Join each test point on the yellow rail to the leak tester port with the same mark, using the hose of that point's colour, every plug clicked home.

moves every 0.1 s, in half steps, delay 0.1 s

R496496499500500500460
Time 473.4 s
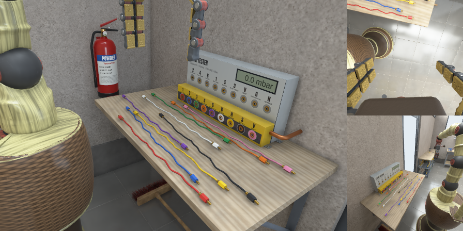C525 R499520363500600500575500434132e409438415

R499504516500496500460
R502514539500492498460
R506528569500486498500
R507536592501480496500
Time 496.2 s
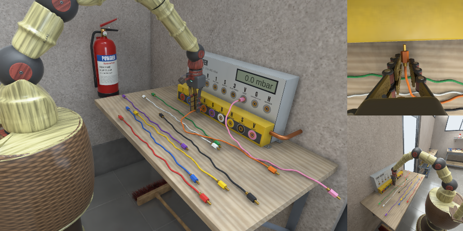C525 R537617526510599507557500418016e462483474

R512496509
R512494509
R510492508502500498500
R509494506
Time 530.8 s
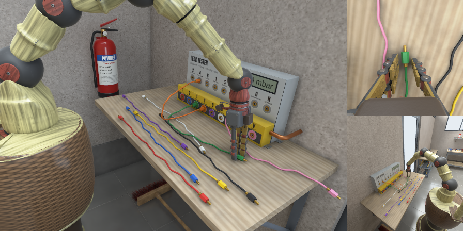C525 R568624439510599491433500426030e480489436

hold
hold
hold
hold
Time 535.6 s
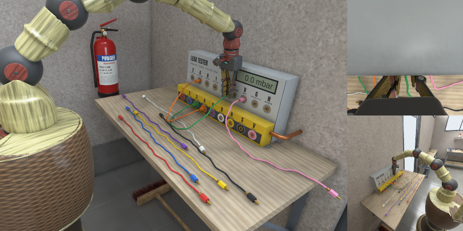C525 R570591511510599508559500419016e474487464

R510494508503500497500
R518492512
R525490518503500495500
R532488521506500491500
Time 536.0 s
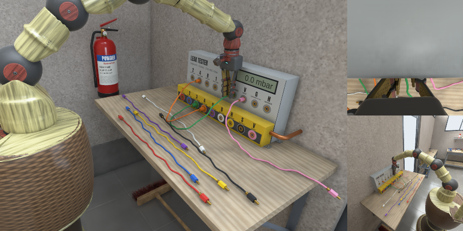C525 R571591512509599507559501419016e475488464

R538486525507500487500
R538482525507500487500
R538482525
R536482524
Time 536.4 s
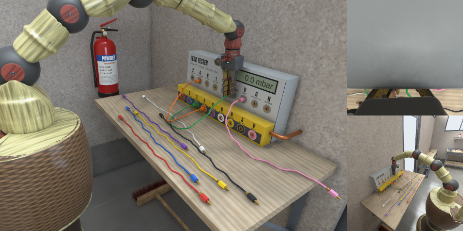C525 R572591512509599507559501419016e477491466

R525486516506500489500
R514490509506502491500
R503494503503502495500
R495496497501502496500
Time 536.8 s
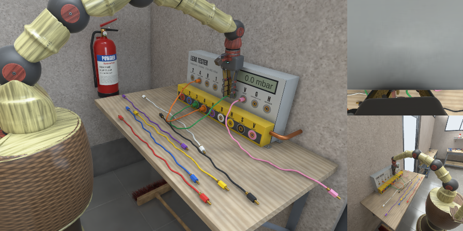C525 R572591512509599507559500420016e476491465

R495496497
R495496497
hold
R495496497
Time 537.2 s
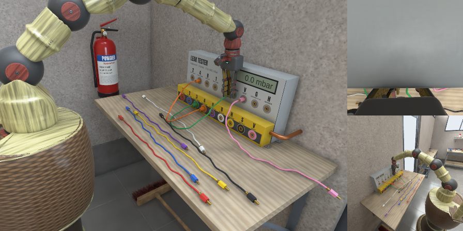C525 R572591512510599507559500419016e475488465

R495496497500502500511
hold
hold
hold
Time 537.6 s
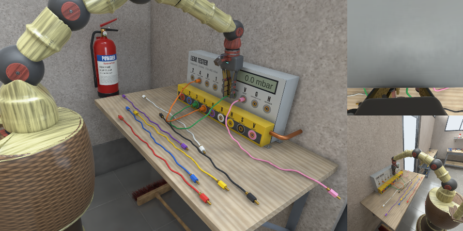C525 R572591512510599507559500419016e474488464

hold
hold
hold
hold
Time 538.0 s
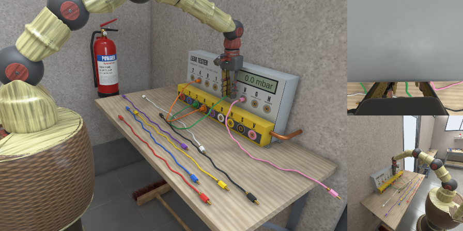C525 R571591512510599507558500419027e474487464

R496492501
R493468496
R488444491500506498503
R481434486500518498500
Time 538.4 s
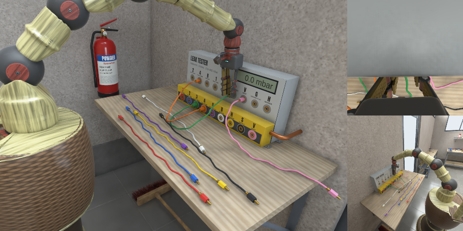C525 R571588512510599507558500419027e474486464

R474442480500532500500
R473464472500540502500
R473482463500540502500
R472498457500540500500
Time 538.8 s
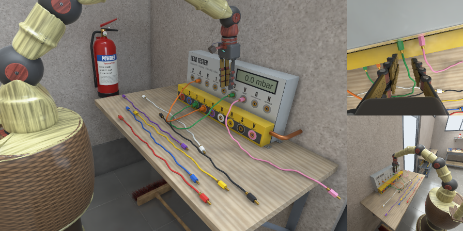C525 R566578507512599505538500408030e468478461

R471500453500540500500
R470502450500540500500
R470502450500540500500
R472502451500542502500
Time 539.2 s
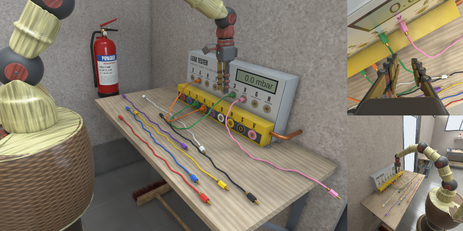C525 R561579497513599502510501401030e463472457

R472502451498542502500
R472502451498540500500
R469504452500540500500
R470504450500540500500
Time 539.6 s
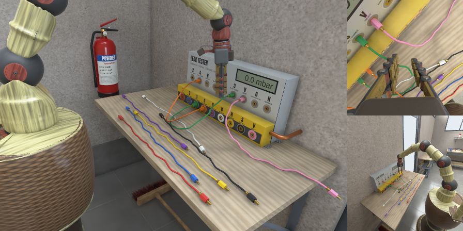C525 R556581487513599498481500402030e459468453

R472506451500540502500
R473508453500540502500
R473510453500540502500
R473512455498540500500
